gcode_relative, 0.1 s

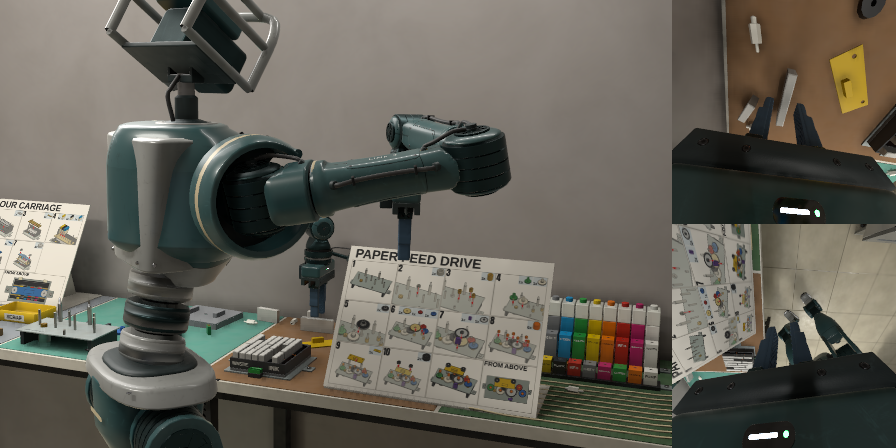R 377 -129 1115, -2 0 -100, -56 -83 1, 19. L 526 434 854, 0 0 -100, -77 -64 0, 30. Base. Camera -477 -1322 1408, 51 85 -17, 86 -51 1

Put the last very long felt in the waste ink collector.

T2 G91 G1 X0.0 Y-0.3 Z-4.3 A0.0 B0.0 C0.0 S19.7
